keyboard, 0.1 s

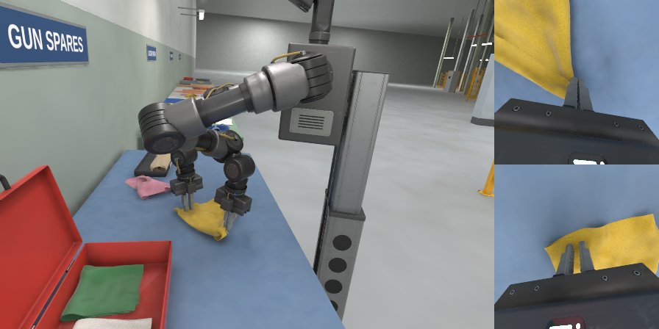R -184 535 1041, 7 100 5, 79 -9 60, 12. L -25 506 876, -12 99 8, 84 14 -53, 2. Base. Camera 1351, 2 32 95, 100 -7 0

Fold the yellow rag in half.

R> f1 k1 j1 L> x2
